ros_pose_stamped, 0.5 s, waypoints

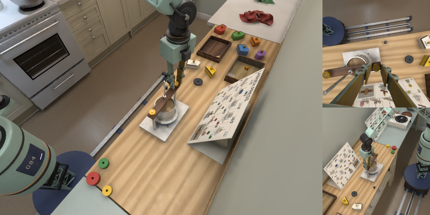R 804 373 1010, 0 0 -100, 73 68 0, 37. Base. Camera 788 -196 1626, -6 55 -83, 100 6 -3
pose: {position: {x: 0.8041, y: 0.3734, z: 1.0096}, orientation: {x: 0.399, y: 0.917, z: 0.000, w: 0.001}}
gripper: {position: 0.0370}
base: {forward: 0.0000, left: 0.0000, turn_left: 0.000}

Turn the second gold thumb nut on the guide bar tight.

pose: {position: {x: 0.8041, y: 0.3734, z: 1.0095}, orientation: {x: 0.015, y: 1.000, z: 0.000, w: 0.001}}
